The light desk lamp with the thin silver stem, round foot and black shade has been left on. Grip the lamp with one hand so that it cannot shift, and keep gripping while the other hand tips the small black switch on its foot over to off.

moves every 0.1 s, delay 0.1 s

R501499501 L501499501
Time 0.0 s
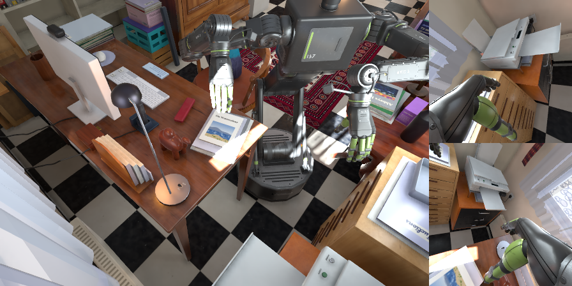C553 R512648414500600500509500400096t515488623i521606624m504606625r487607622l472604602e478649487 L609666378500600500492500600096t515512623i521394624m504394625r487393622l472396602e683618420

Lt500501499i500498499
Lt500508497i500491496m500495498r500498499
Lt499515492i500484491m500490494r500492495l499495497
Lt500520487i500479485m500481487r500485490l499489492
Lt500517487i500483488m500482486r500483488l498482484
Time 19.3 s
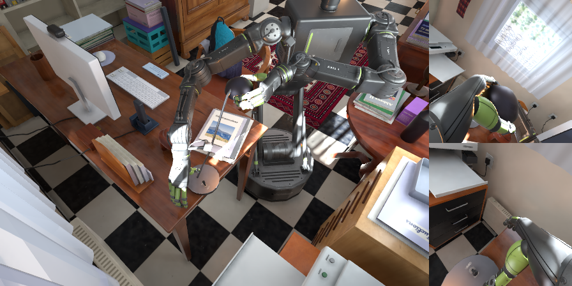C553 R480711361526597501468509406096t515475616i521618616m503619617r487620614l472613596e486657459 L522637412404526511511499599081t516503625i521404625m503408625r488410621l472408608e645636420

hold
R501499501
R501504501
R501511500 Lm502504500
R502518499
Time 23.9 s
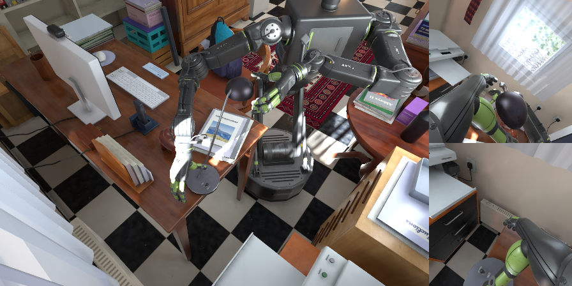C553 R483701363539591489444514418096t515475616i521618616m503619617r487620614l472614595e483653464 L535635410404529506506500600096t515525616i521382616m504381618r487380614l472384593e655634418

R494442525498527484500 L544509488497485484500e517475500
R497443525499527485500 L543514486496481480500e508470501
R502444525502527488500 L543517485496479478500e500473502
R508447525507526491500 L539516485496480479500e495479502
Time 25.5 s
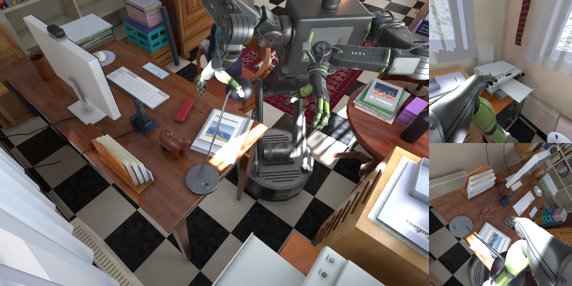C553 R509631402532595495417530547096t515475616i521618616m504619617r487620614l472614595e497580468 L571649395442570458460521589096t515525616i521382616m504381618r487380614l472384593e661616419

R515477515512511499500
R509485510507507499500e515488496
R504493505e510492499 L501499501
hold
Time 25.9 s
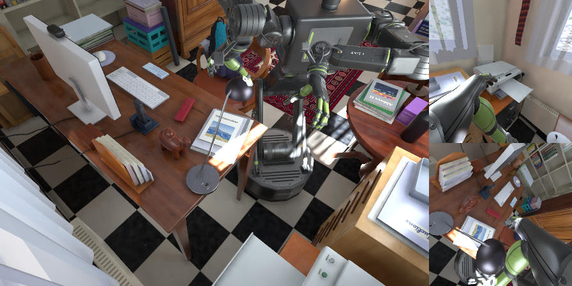C553 R515623408532595505425522563096t515475616i521618616m504619617r487620614l472614595e506572464 L570649395442570458460521589096t515525616i521382616m504381618r487380614l472384593e661616419

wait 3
R501499502
hold
R501500502
hold
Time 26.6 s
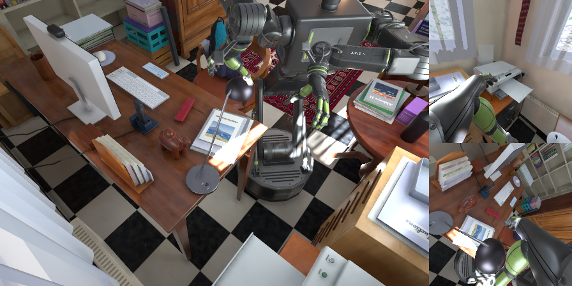C553 R515623408532594505425523562096t515475616i521618616m504619617r487620614l472614595e506572465 L570649395442570458460521589096t515525616i521382616m504381618r487380614l472384593e661616419

R501499501501500500500
hold
R502499502
R504503503
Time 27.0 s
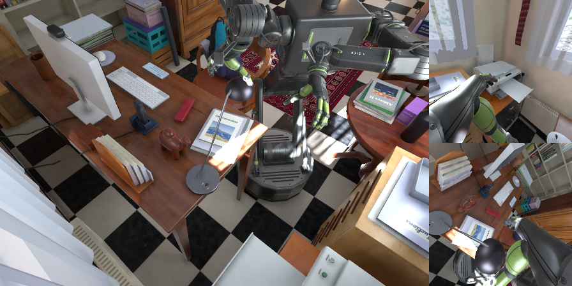C553 R515623408533594506425522563096t515475616i521618616m504619617r487620614l472614595e507572464 L570649395442570458460521589096t515525616i521382616m504381618r487380614l472384593e661616419

R505508504
R507514505
R510518506
R510520506
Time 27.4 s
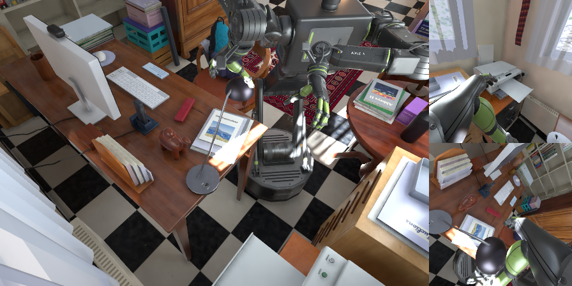C553 R517627409532594506425522563096t515475616i521618616m504619617r487620614l472614595e506572465 L570649395442570458460521589096t515525616i521382616m504381618r487380614l472384593e661616419

R509519505t500503502i500493505m500492505r500493504l500493505
R508518504t500505503i500491506m500490506
R507515503i500495503m500495503r500493504
R505510502t500503502i500496502m500496502r500495503
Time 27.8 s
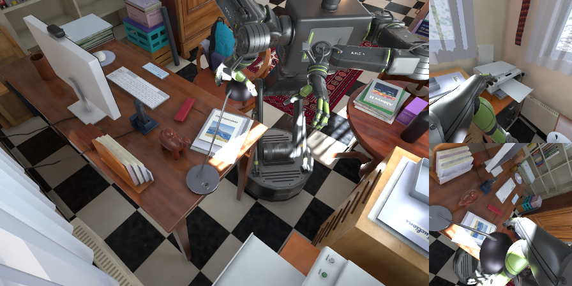C553 R520636410532594506425522563096t515477617i521613620m504613621r487615617l473606601e504574464 L570649395442570458460521589096t515525616i521382616m504381618r487380614l472384593e661616419

R504506501499500500500t500502501
Rt500502501
Rt500504503
Rt500505502i500498501r500495501l499501500
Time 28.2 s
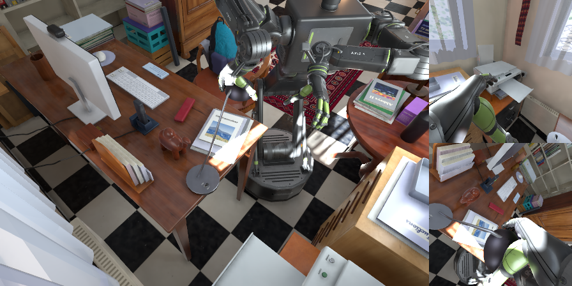C553 R522640411532594505425522563096t515481619i521609622m504609623r487610620l473604602e504574463 L570649395442570458460521589096t515525616i521382616m504381618r487380614l472384593e661616419

Rt500501500i500499500r500498501l499498501
Rt500511503i500489503m500489502r500488501l500490505
Rr500487501l500493504
Ri500493502m500491501r500488500l500496502
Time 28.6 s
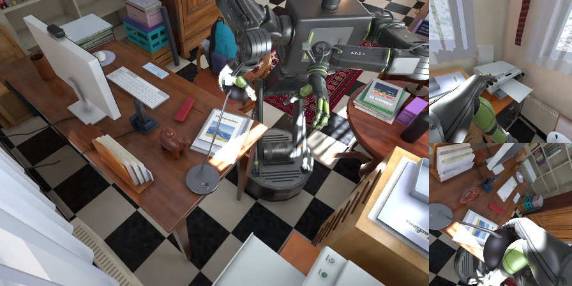C553 R521639411532594505425522563096t515486621i521605623m504607624r487605621l472601604e504574463 L570649395442570458460521589096t515525616i521382616m504381618r487380614l472384593e661616419

Rt500493498i500488500m500487500r500488500l500494503
Ri500499500m500488500r500489500l500489503
Rm500488500r500498500l500488502
Rm500488500r500504500l500494500
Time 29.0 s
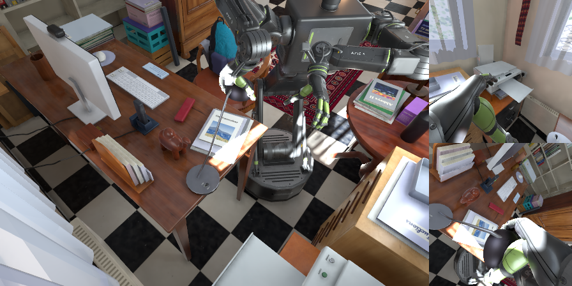C553 R521640411532594505425522563090t515486622i521593625m504590625r487588622l472590609e504574464 L570649395442570458460521589096t515525616i521382616m504381618r487380614l472384593e661616419

Rt500510503i500493501m500499500r500499500l500503500
Rt500524505i499484501m500499500l500504500
Rt501537504i499478500m500496499
Rt501534503r501494500
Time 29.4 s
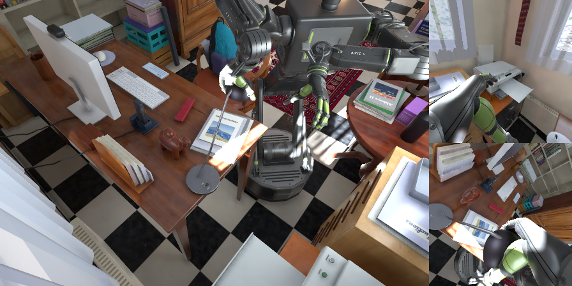C553 R522639410533594505425523563081t515491623i521591626m504584625r487589622l472587609e504574464 L570649395442570458460521589096t515525616i521382616m504381618r487380614l472384593e661616419

Rt501538503i499478498m501488498l500495500
Ri499478498r501493500l500494500
Ri499480499
Rm500491499
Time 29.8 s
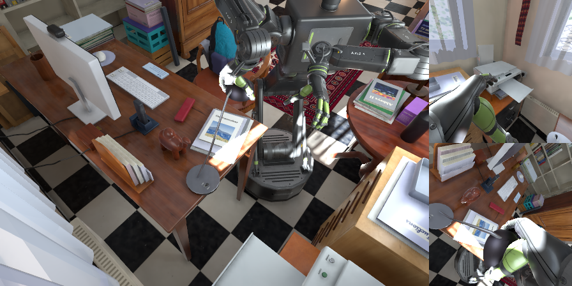C553 R522639410533594504425523562078t515491624i521586625m504581625r487588622l472581609e504574464 L570649395442570458460521589096t515525616i521382616m504381618r487380614l472384593e661616419

hold
R499500502501499501500
R496500503501497501500
R492500504501495501500
R487500505501493501500
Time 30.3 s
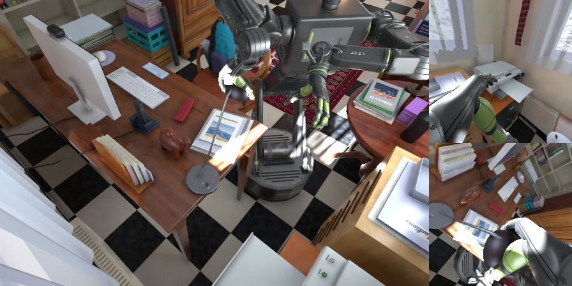C553 R520639411533594506424524560078t515491624i522586625m504581625r487588622l472581609e502575465 L571649395442570458460521589096t515525616i521382616m504381618r487380614l472384593e661616419

R481500505501490501500
R477500505500487502500t503538503i499484500l500499500
R472500504500485502500e491505511
R469501503501483501500e493503513
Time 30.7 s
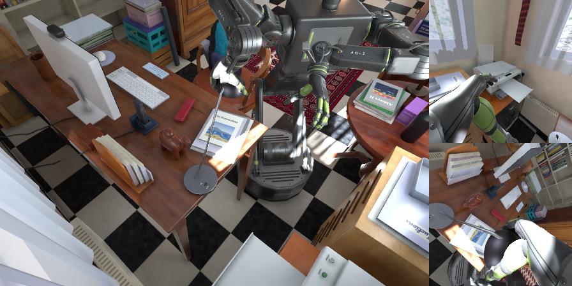C553 R512639414532594511415523547077t513492624i522585625m503581625r486589622l472581609e498578470 L570649395442570458460521589096t515525616i521382616m504381618r487380614l472384593e661616419

R467501503501482501500e496500513
R466501502501482502500t504537503i498484499l501498500e497500514
R465500501500482502500e493505512
R464500500500482501500
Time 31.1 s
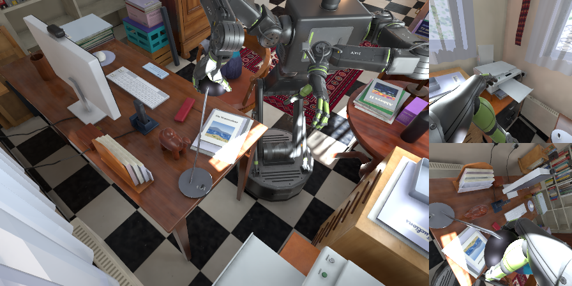C553 R497639415528594519406524523076t514492624i523585625m503581625r486589622l472581609e495580477 L571649395442570458460521589096t515525616i521382616m504381618r487380614l472384593e661616419

R463500499500482502500
R463501497501482502500t505537503i497486499
R462501495501482502500
R462501494500483502500
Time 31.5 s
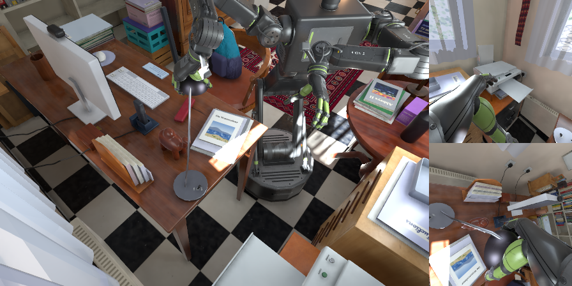C553 R482639415523594525403524499076t514492624i522584625m504581625r486589622l472581609e491584480 L570649395442570458460521589096t515525616i521382616m504381618r487380614l472384593e661616419

R461501493500483502500
R461501492500482502500t501535502i498489500r503492499l502498500
R462500491499482502500t499532502i499492500l504495500
R462500489499483502500t498531502i499493500r502491499
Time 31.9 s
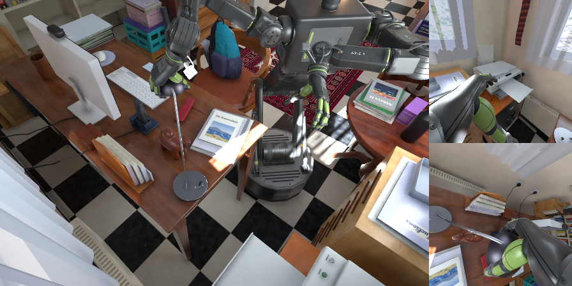C553 R463639412514594531408524470068t518497625i521579625m504579625r487589622l470583609e486591481 L570649395442570458460521589096t515525616i521382616m504381618r487380614l472384593e661616419

R461501487500483502500
R462501486500483501500l505493501
R465501486499484501500
R468501487499486501500
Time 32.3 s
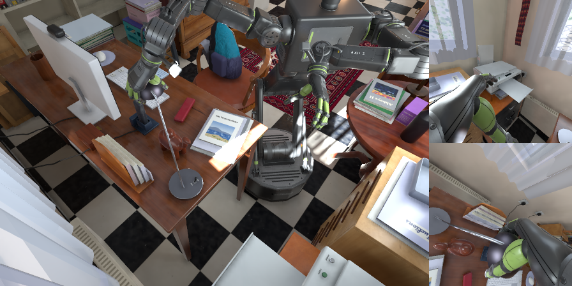C553 R448639408507594533417524449068t515495625i521578625m504578625r487589621l470583609e484595478 L570649395442570458460521589096t515525616i521382616m504381618r487380614l472384593e661616419

R473502488499489501500t502532502i498495499m500494499l505494501
R478501490499491502500
R484501492499494502500
R489500494499497502500t505531502i498496500l505494501
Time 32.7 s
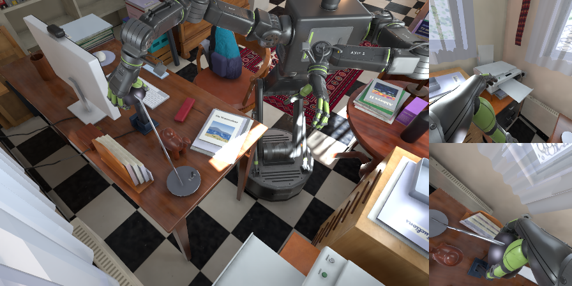C553 R436639402500594534430524432067t513495625i521577625m504578625r487590621l471585609e485598470 L570649395442570458460521589096t515525616i521382616m504381618r487380614l472384593e661616419

R494499497499499502500
hold
Rr501490500l505495501
hold
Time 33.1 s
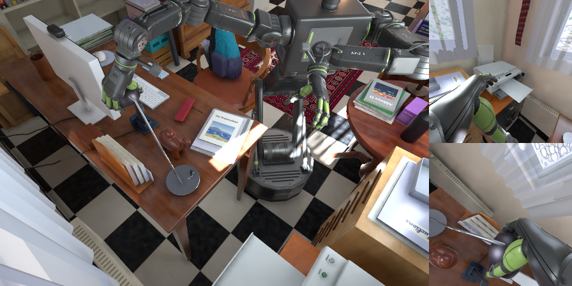C553 R434640401499594534433524430067t514496625i521578625m505578625r487590621l472586609e485599468 L570649395442570458460521589096t515525616i521382616m504381618r487380614l472384593e661616419

hold
R501498499498503502500t504529502m499494500l505495501
R502498498498504502500
R505498496498506503500
R509498495498508503500
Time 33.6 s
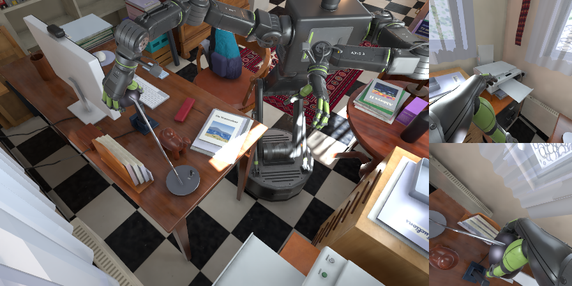C553 R434639400499594533431524432067t514496625i521577625m504579625r487590622l472586610e485598469 L570649395442570458460521589096t515525616i521382616m504381618r487380614l472384593e661616419

R511498494498509503500
R511499494498510503500i499498500l504494501
R511498495499510503500t497532496i501488498m501492498r500495500l500499500
R511497496499509503500t496526494i501488497r500495500l500499500
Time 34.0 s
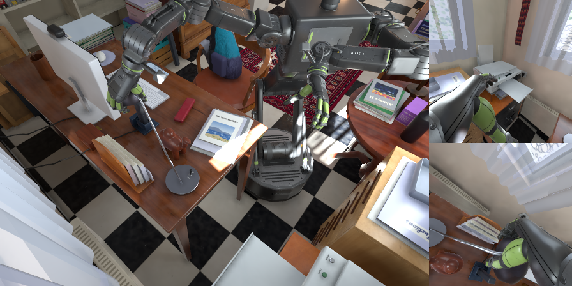C553 R438640398500595532422520441045t521513627i519574625m504573625r488584622l473587609e486596468 L570649395442570458460521589096t515525616i521382616m504381618r487380614l472384593e661616419

R506496498498508502500t497523494i501490497m500494498
R499496500499508502500t499526491i500484497m500482498r500496500
R493496501499508502500t497514496i500490500m500485500r500497500
R489496503499508502500t496505498i500497501m500488500r500498500l503495502
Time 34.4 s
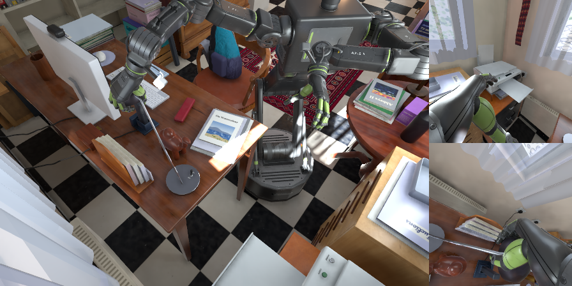C553 R439640396501595531416517449019t520526623i521555622m504565625r488585622l470592608e488595466 L571649395442570458460521589096t515525616i521382616m504381618r487380614l472384593e661616419

R487496504499508502500t496498500i500505502m500491498
R488496505500508503500t496498500i500506502m500493497l502497501
R492494504500507502500t497499501i500505502m500495499l501500500
R495494503500505501500t498500500
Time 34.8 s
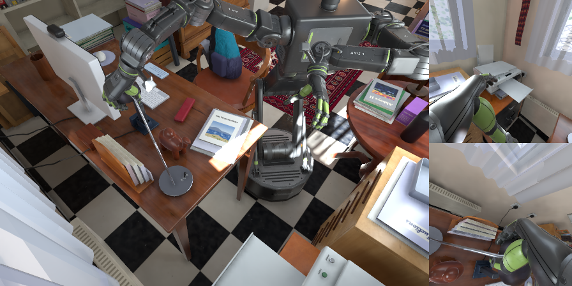C553 R434640397502596529410515458027t518518624i521558624m504561626r488583622l472589609e488595463 L570649395442570458460521589096t515525616i521382616m504381618r487380614l472384593e661616419

Rt498502500i500503501m500497499l500501500
Rt500503500l499500500
Rt500503500
Rm500497499l500499500
Rt500502500l501499500
R501497502l501499500
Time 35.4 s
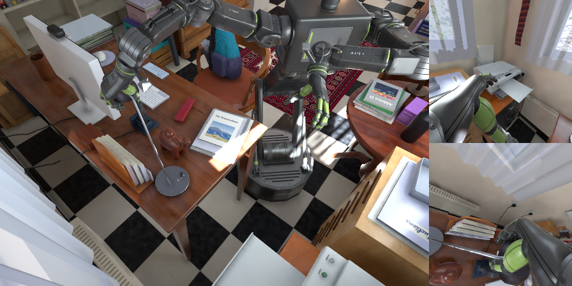C553 R432639397503596529409514461033t516514624i521562625m504562626r488583622l472590609e489595462 L570649395442570458460521589096t515525616i521382616m504381618r487380614l472384593e661616419

R501499502m500498499
R502499502t500501500m500499500
Rt500499500i500502500m500501500r500502500l500501500
Rt501497500i500504500m500504500r500504500
Rt501494500i500509500m500509499r500507500l500505498
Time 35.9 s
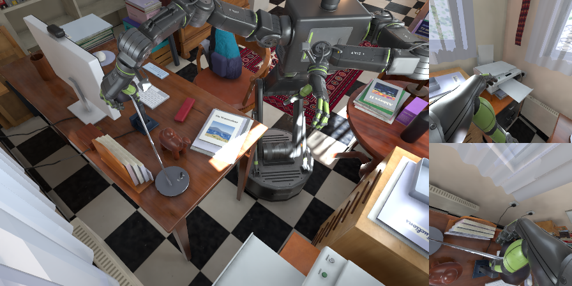C553 R432639397503596529409514461034t515513624i521562625m505562627r488584622l472590609e489595462 L570649395442570458460521589096t515525616i521382616m504381618r487380614l472384593e661616419

Rt501481499i500523500m500527498r500517500l500511495
R501499502t500476498i500534500m500531500r500525496l500523487
Rt500472493i500534497m500538497r500534486l498528479
Rt497481492i500526494m500524496r500521489l498519484
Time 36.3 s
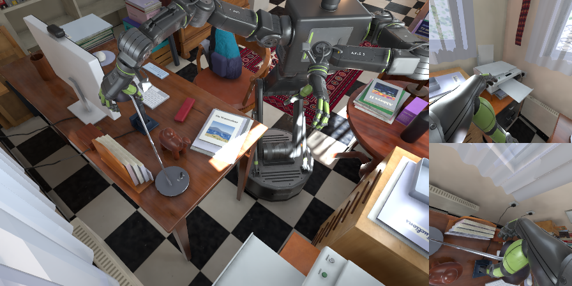C553 R432639397503596529409514461076t516496624i521586626m504587626r488602621l472603603e489595461 L570649395442570458460521589096t515525616i521382616m504381618r487380614l472384593e661616419

Rt499491495m500515496r500508495l499507493
Rt501501500r500496503l501497503
Rr500493506l501494506
Rr500492505l501493507
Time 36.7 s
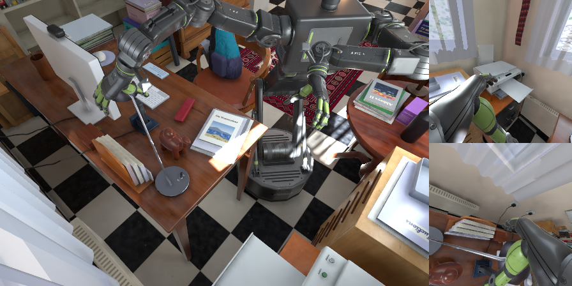C553 R432639397503596529409514461096t515480618i521612620m504612622r488620613l471619591e489595461 L570649395442570458460521589096t515525616i521382616m504381618r487380614l472384593e661616419

Rt502501501l501493506
Rt501500500
Rt499500500
Rt498500500
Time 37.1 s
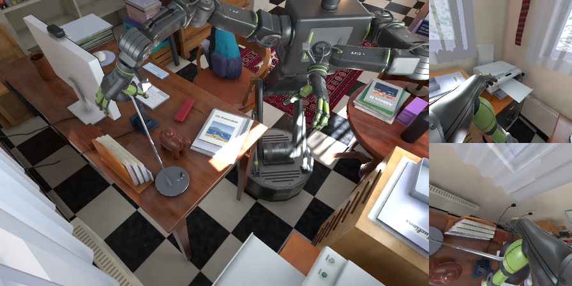C553 R432639397503596529409514461096t517481619i521612620m504613622r488614617l472611597e489595461 L570649395442570458460521589096t515525616i521382616m504381618r487380614l472384593e661616419

hold
R502497501t499496498i500506496m500506496r500506497l500505496
R501493500t501494496
R501487498
R501478496t499497498
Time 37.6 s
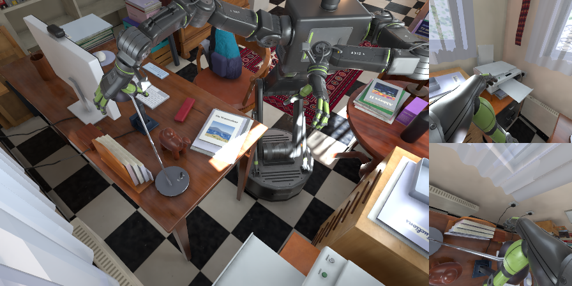C553 R432637397503596529409514461096t516477617i521617617m504618618r488619615l472615594e489595460 L570649395442570458460521589096t515525616i521382616m504381618r487380614l472384593e661616419

R502471496t499499499
R507466497
R514464502
R522464509
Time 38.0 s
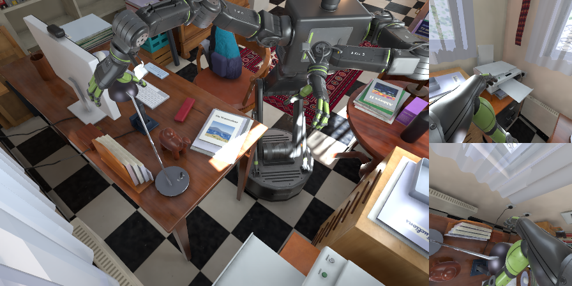C553 R434625394503596529409514461096t515475616i521618616m504619618r488619614l472616594e494592454 L570649395442570458460521589096t515525616i521382616m504381618r487380614l472384593e661616419

R528467516
R529472519
R527478518
R521485514
